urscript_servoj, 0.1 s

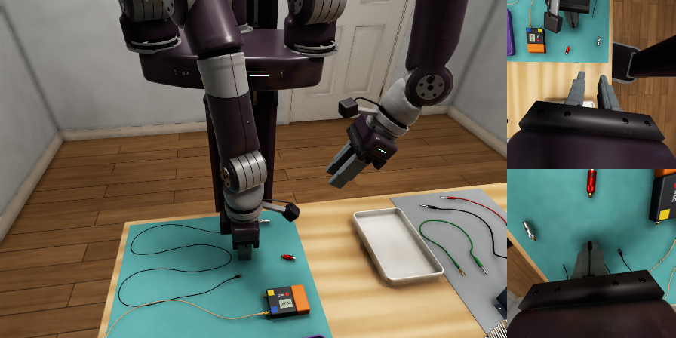R joints -34 69 13 77 0 21 116, 423 57 12, -1 -1 -100, 99 15 -1, 5. L joints 29 28 33 108 48 35 18, 341 235 164, 1 -49 -87, -100 -4 1, 26. Torso joints 812. Camera 820 97 552, -78 -4 -62, -6 100 0
servoj([-0.5962, 1.2027, 0.2327, 1.3437, -0.0044, 0.3714, 2.0203]) # right
rq_move(240) # right
servoj([0.5058, 0.4851, 0.5846, 1.8790, 0.8407, 0.6162, 0.3122]) # left
rq_move(184) # left
set_torso([0.812])

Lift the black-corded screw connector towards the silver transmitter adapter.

servoj([-0.5936, 1.1619, 0.2384, 1.3759, -0.0009, 0.3688, 2.0145]) # right
rq_move(255) # right
servoj([0.5058, 0.4848, 0.5852, 1.8793, 0.8414, 0.6157, 0.3112]) # left
